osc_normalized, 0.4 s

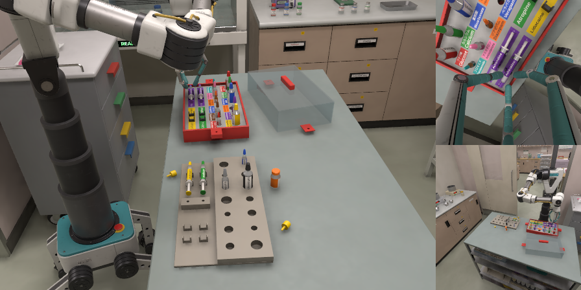R 438 -27 74, 0 0 -100, -96 27 0, 25, tips 0 -19 199, 16 9 199, -16 9 199. Base. Camera 151 -1183 629, 26 78 -57, 94 -34 -4

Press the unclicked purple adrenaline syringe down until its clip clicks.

[0.011, 0.052, -0.116, 0.000, 0.000, 0.000, 0.71, 0.000, 0.000, 0.000, 0.000, 0.000, 0.000, 0.000, 0.000, 0.000, 0.000, 0.000, 0.000]
